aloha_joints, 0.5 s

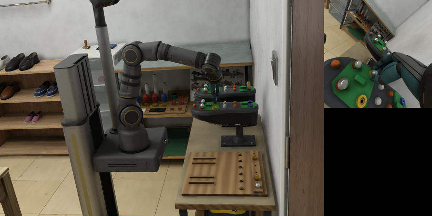R joints -23 6 -31 100 40 80 -101, 422 64 191, 0 -1 -100, 11 99 -1, 14, tips 13 26 105, 20 52 106, 6 52 105. Torso joints 406. Base. Camera 515 -1448 790, -20 90 -38, 98 17 -11
[-0.399, 0.098, -0.546, 1.740, 0.702, 1.398, -1.760, 0.17, 0.013, 0.026, 0.105, 0.020, 0.052, 0.106, 0.006, 0.052, 0.105, 0.406, 0.000, 0.000, 0.000]

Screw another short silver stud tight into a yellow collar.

[-0.424, -0.167, -0.460, 1.998, 0.529, 0.943, -1.149, 0.00, 0.014, 0.034, 0.102, 0.019, 0.046, 0.104, 0.005, 0.047, 0.104, 0.406, 0.000, 0.000, 0.000]
